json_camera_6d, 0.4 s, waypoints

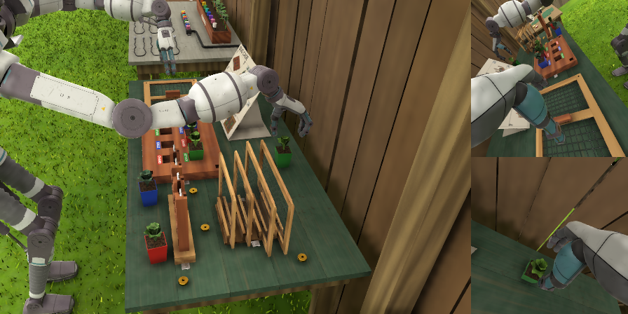R 194 -95 1498, -4 81 59, 99 -4 13, 80, tips 21 8 153, 34 108 154, 9 109 154. L -327 -431 1910, -3 82 58, -37 -55 75, 119, tips 22 14 152, 30 -130 154, 6 -130 154. Base. Camera 939, 3 -82 -58
{"right": {"position": [0.194, -0.095, 1.498], "rotation": [-0.130, -0.588, 0.798, 0.991, -0.045, 0.129], "gripper": 0.080, "thumb": [0.021, 0.008, 0.153], "index": [0.034, 0.108, 0.154], "middle": [0.009, 0.109, 0.154]}, "left": {"position": [-0.327, -0.431, 1.910], "rotation": [-0.928, 0.190, -0.320, -0.371, -0.545, 0.752], "gripper": 0.119, "thumb": [0.022, 0.014, 0.152], "index": [0.030, -0.130, 0.154], "middle": [0.006, -0.130, 0.154]}, "base": [0.000, 0.000, 0.000]}

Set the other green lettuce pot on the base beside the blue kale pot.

{"right": {"position": [0.185, -0.019, 1.558], "rotation": [-0.139, -0.588, 0.797, 0.990, -0.050, 0.136], "gripper": 0.080, "thumb": [0.021, 0.008, 0.153], "index": [0.034, 0.108, 0.154], "middle": [0.009, 0.109, 0.154]}, "left": {"position": [-0.327, -0.431, 1.910], "rotation": [-0.928, 0.190, -0.320, -0.371, -0.545, 0.752], "gripper": 0.119, "thumb": [0.022, 0.014, 0.152], "index": [0.030, -0.130, 0.154], "middle": [0.006, -0.130, 0.154]}, "base": [0.000, 0.000, 0.000]}
